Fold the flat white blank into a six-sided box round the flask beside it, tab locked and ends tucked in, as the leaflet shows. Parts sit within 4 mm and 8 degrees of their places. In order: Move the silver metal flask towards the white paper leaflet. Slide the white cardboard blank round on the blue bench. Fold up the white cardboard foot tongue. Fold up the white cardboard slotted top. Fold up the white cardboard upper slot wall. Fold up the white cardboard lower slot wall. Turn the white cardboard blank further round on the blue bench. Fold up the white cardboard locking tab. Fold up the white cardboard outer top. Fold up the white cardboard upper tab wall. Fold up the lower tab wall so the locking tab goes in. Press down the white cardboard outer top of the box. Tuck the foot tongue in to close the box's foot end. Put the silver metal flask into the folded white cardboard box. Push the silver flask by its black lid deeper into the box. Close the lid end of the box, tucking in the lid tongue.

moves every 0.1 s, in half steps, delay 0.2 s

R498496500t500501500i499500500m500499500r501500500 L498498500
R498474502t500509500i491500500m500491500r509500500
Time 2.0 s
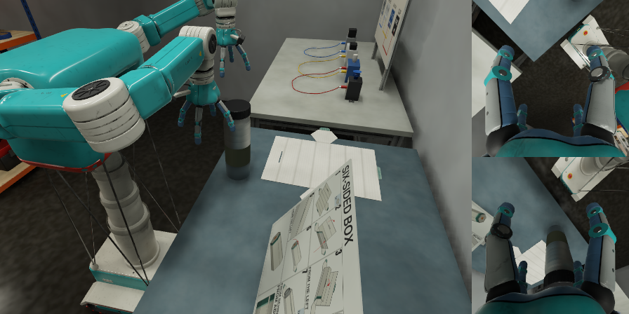C538 R478597412500600500522500598126t500427623i572500623m500572623r428500623e447553348 L494584489500600500478500402126t500573623i573500623m500427623r427500623e471543556

R500438502t500507502i494500502m500494502r506500502
R515430517t500514503i479500504m500479504r521500504
R538452540t500502499i497500499m500497499r503500499
R555476556t500499498i501500498m500501498r499500498
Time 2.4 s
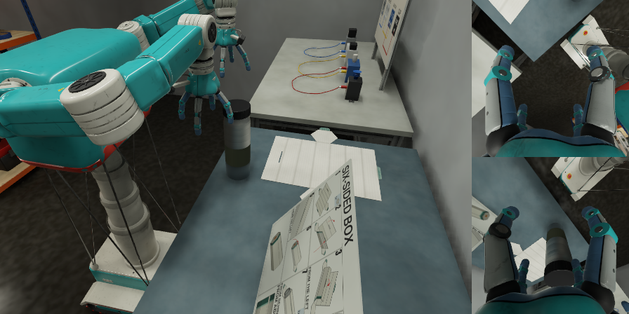C538 R479588412500600500522500598117t500435624i566500625m500566625r434500625e447550349 L494584489500600500478500402126t500573623i573500623m500427623r427500623e471543556

R561492561t500497498i505500497m500505497r495500497
R563498563t500504500i494500500m500494500r506500500
R563498563t500518501i473500500m500473500r527500500
R544498546t500500499i502500499m500502499r498500499
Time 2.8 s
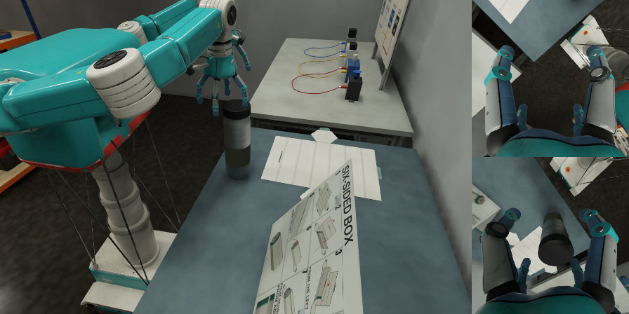C538 R491584424499600500522500598111t500437624i562500624m500562624r438500624e451547364 L494584489500600500478500402126t500573623i573500623m500427623r427500623e471543556

R519498521
hold
R498498498500502498500t500496500
hold
